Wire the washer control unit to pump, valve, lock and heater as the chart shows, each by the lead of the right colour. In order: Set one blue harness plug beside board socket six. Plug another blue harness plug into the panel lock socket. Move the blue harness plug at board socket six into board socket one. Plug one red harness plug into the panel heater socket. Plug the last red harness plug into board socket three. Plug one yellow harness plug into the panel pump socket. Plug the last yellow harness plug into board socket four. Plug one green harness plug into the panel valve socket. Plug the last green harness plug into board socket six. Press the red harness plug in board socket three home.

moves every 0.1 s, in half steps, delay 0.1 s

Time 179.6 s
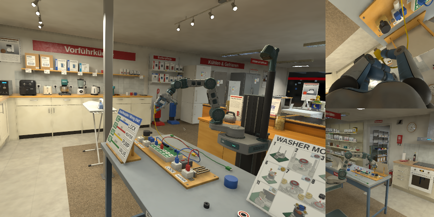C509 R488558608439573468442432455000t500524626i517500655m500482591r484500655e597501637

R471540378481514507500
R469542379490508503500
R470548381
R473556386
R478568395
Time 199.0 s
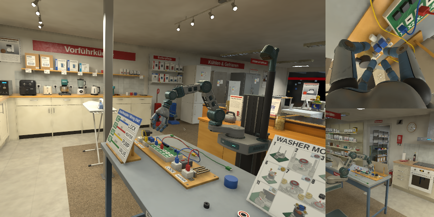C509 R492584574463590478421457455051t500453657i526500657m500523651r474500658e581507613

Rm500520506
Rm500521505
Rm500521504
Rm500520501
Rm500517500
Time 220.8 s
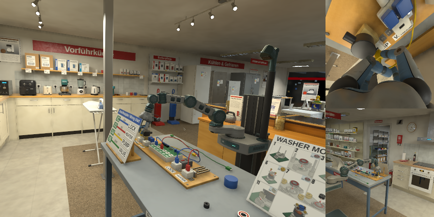C509 R464596583471595489418470451014t500529620i517500655m500562658r483500655e553537605

R501502502503502501500
R499504503
R500506500
R500506500
R500508500
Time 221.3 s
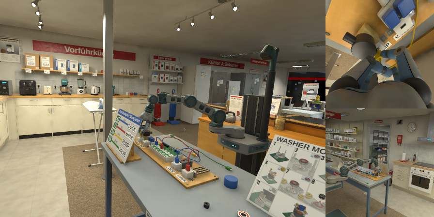C509 R464597584471595491418470452014t500529620i517500655m500562658r483500655e553536604

R500508500
R500510500
R500508500
R500508500
hold
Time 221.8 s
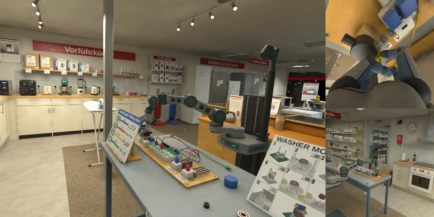C509 R463598584471595490418470452014t500529619i516500655m500562658r483500655e553536604

hold
hold
hold
hold
hold
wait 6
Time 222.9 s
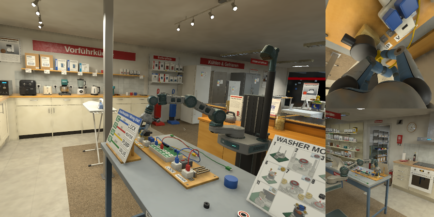C509 R463599584471595491418470452014t500529619i516500655m500562658r483500655e553536604

hold
hold
hold
hold
hold
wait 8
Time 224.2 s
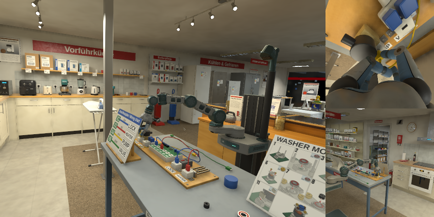C509 R463599583471595490418470452014t500529619i516500654m500562658r483500655e553536604

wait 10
R500506500
R500510500
R501512502
R501514502
R499514503
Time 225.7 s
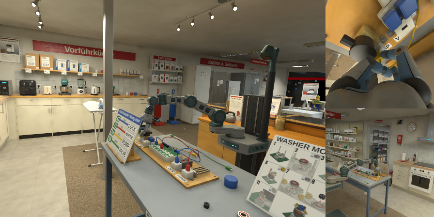C509 R464599583471595490418470452014t500529619i515500654m500562658r482500655e553536604

R499516503
hold
hold
hold
hold
hold
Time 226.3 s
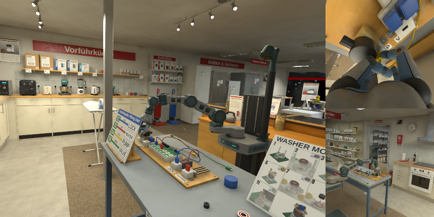C509 R464600583470595490418470452013t500529619i515500653m500562658r482500655e553536604

hold
hold
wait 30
R499514503
R499518503
R499520503
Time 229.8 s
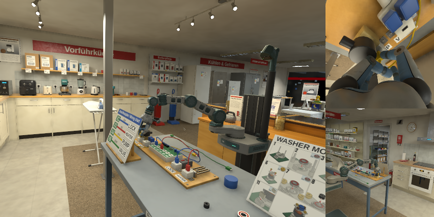C509 R464600583470595490418469452013t500530618i514500653m500562658r481500656e553536604

R500520504
R500520504
hold
Rt500497505
Rt500496508
Rt500494510
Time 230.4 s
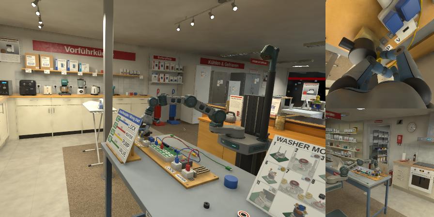C509 R464601583471595490418470452013t500530619i514500653m500562658r481500656e553536604

Rt500493510
hold
Rt500493507
hold
R498510504
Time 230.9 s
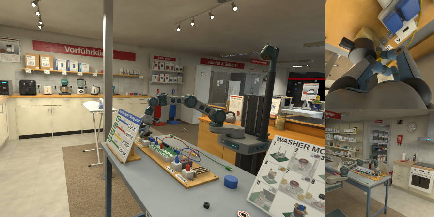C509 R464601583471595491418470452015t500528622i514500653m500562658r481500656e553536604

R499502503t500501498
R498500501t500502497
Rt500503497
R498498501t500501500
Rt500499502
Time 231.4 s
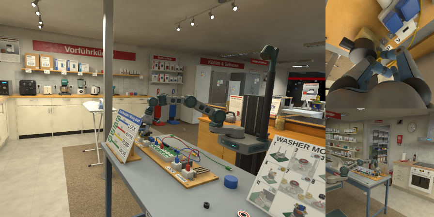C509 R464601583471595491418471452013t500530618i514500653m500562658r481500656e553536604

hold
Ri509500499r499500500
Rr500500499
Ri509500499r501500500
Ri508500499r501500500
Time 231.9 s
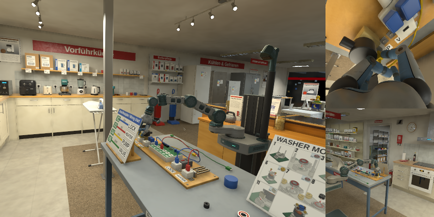C509 R464600583471595491418470452014t500529620i521500652m500562658r480500656e553536604

Ri502500500r502500500
R500502500i499500500
Rr503500499
Rr503500499
hold
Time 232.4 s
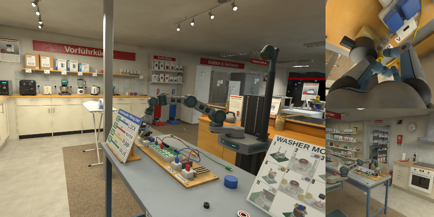C509 R464600584471595491418470452014t500529620i523500652m500562658r481500656e553536604

Rr503500498
hold
Rr502500498
hold
Rr501500499
R500496500498500504500r501500500
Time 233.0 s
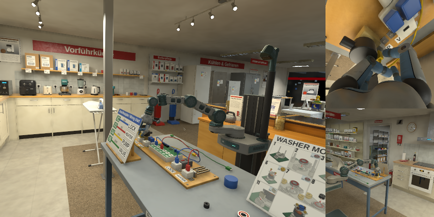C509 R464601583471595491418470452014t500529620i523500652m500562658r481500655e553536604

R504490502492498507500r501500501
R506484506486498512500e525456543
R507482508480498518500r503500501
R507482508480498518500r503500500
R506484503483498514500r501500499
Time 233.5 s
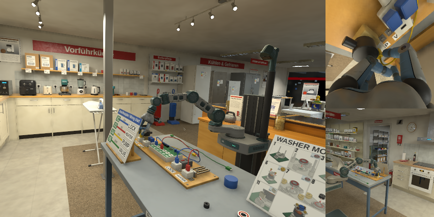C509 R464597584460589479423455455014t500529620i523500652m500562658r482500657e559526613

R504490500489498509500i498500503r499500500
Ri496500502r498500500
Ri495500502r498500501
Ri498500503
Ri500500503
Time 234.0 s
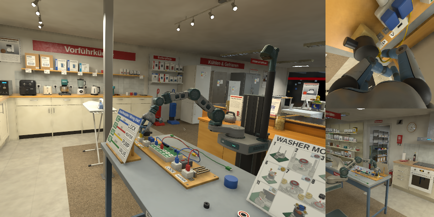C509 R465596584457587475425450457014t500529620i519500655m500562658r481500657e561523616

R499500503
hold
R499500503
hold
hold
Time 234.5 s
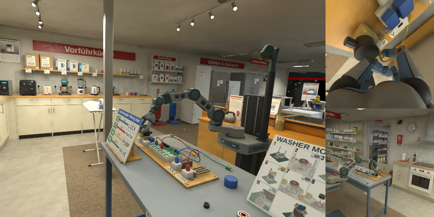C509 R465596585457587475425450457014t500529620i520500657m500562658r481500657e561523616

hold
Ri491500500r509500500
hold
Ri491500500r509500500
hold
Rr502500500
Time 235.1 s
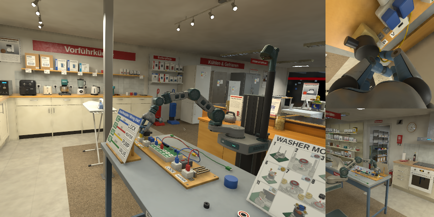C509 R465596585457587475425450457014t500529620i511500658m500562658r489500658e561523616

Ri497500500
Ri495500500
Ri494500499r502500499
R500502500i494500498r503500498
Ri495500497r506500498
Ri496500496r508500497
Ri499500497r509500496
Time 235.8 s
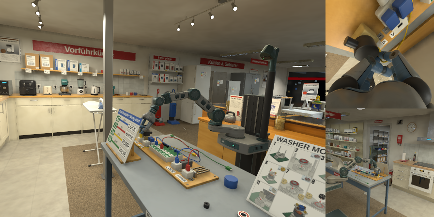C509 R465596584457587475425450457014t500529620i509500658m500562658r489500658e561523616

Ri499500497r510500495
R500504500i497500497r509500495
R500510500i494500497
R500514500
R502518499
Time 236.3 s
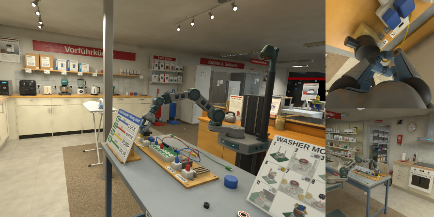C509 R465596585457586475425450457014t500529620i512500657m500562658r492500657e561524617

R501524497i495500500r497500501
R501528497i491500499r496500501
R499530498i491500499r495500502
Ri491500499
Ri493500499r500500502
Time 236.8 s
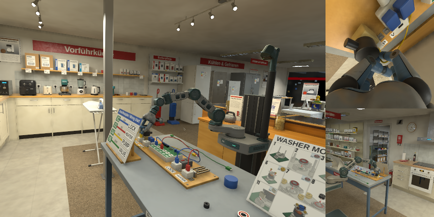C509 R465596584456586474426449457014t500529620i508500658m500562658r488500658e561523616

Ri496500498r503500501
hold
hold
hold
R497522499
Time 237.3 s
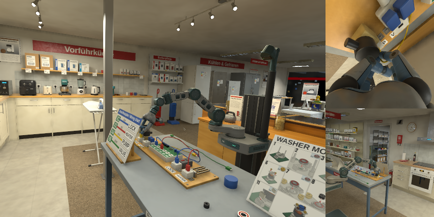C509 R465596585455586474426449457014t500529620i509500658m500562658r490500658e561523617

R497512499
R497506499
R498502501i500500498r501500498
R498500501r502500497
Ri501500498
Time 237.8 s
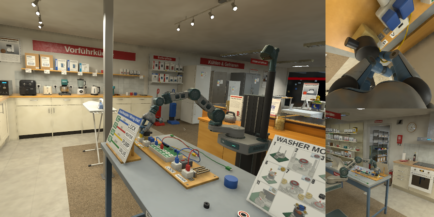C509 R465596585457587475425450457014t500529620i510500658m500562658r489500658e561523616

R497500499i499500497r504500496
Ri497500498r505500497
Ri495500499r505500498
Ri509500500r491500500
Ri509500500
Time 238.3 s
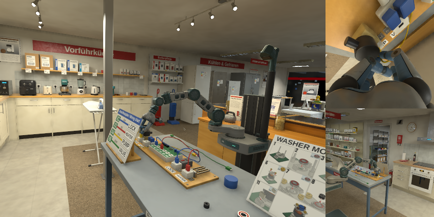C509 R465596585457587475425450457014t500529620i512500657m500562658r489500656e561523616

Ri509500500r491500500
Ri509500499r491500499
Ri508500501r490500501
Rr493500501
Ri503500501
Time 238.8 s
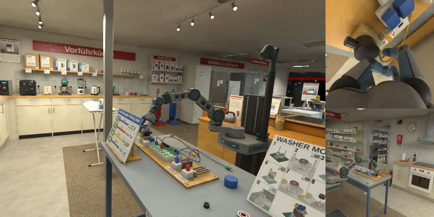C509 R465596585457587475425450457014t500529620i525500657m500562658r475500656e561523616

hold
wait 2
R505488504
R510474506
R518462508
R524456509
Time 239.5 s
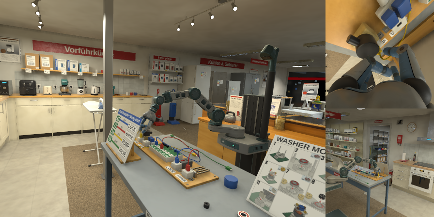C509 R467591586457587475425450457014t500529620i526500657m500562658r474500657e563521617

R536450509
R550448510501504497500
R567454508499510491500
R581462504497516483500
R592470503494526473500
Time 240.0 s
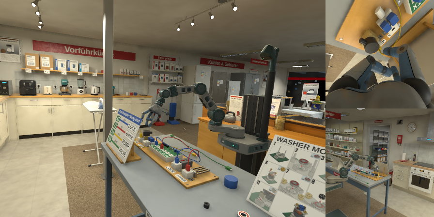C509 R481580588460589477420454462014t500529620i526500657m500562658r474500657e576509620

R597478500492534466500
R598488490490540459500
R596496482491542457500
R593504469492544454500
R590512460492544454500
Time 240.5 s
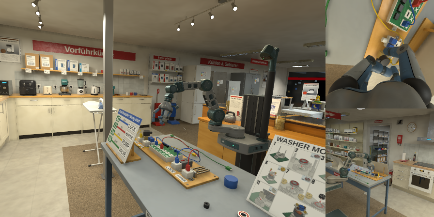C509 R506577584483596479402482497014t500529620i526500657m500562658r474500657e585504619

R585520451490542455500
R580524447490542455500
R579528445490544455500
R578530443490544455500
R574530441490544455500
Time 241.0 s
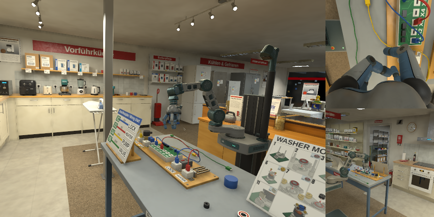C509 R528582571511595472408521534014t500529620i526500657m500562658r474500657e582505614

R567532440490544455500
R559534443490544455500
R550532446489542458500
R539530452490538462500
R529528458491532468500
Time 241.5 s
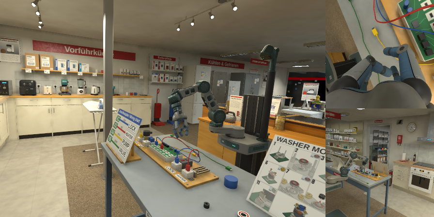C509 R543590556531584456441553560014t500529620i526500657m500562658r474500657e576508610

R521522465494522478500
R516516472496512486500
R510508485498506492500
hold
hold
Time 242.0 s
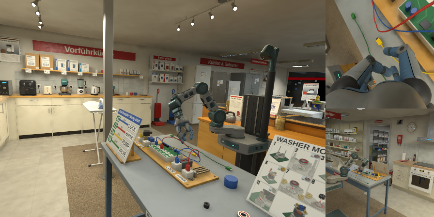C509 R546593550535579450455562565014t500529620i526500657m500562658r474500657e573510608

R500500500
hold
Rt500486519
Rt500474529
Rt500475524
Rt500480511
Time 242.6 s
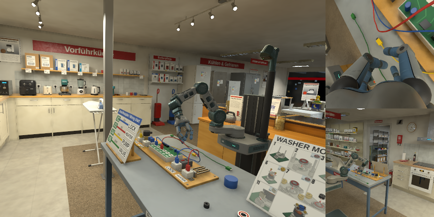C509 R546593550535579450455561565036t500507646i526500657m500562658r474500657e573510608

Rt500481506
Rt500480506
Rt500477507
Rt500476506
Rt500476504
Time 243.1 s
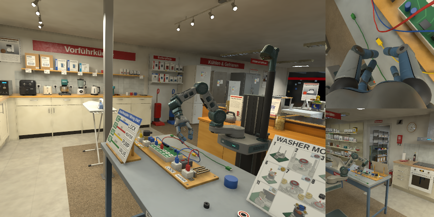C509 R546593550535579450455561565068t500475656i526500657m500562658r474500657e573510608

Rt500476502
Rt500481500
hold
Rt500495500
Rm500488500
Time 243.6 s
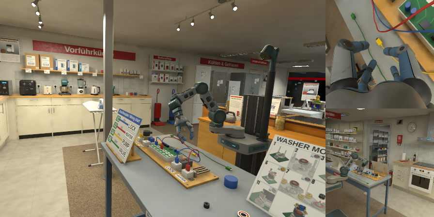C509 R546593550535579450455561565094t500449657i526500657m500562658r474500657e573510608

Rm500487502
Rm500489503
Rm500479496
Rm500479496
Rm500479495
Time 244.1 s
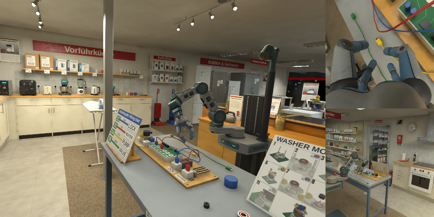C509 R546593550535579450455561565071t500448658i526500657m500538657r474500657e573510608

Rm500480493
Rm500481492
Rm500481491
Rm500482489
Rm500483488
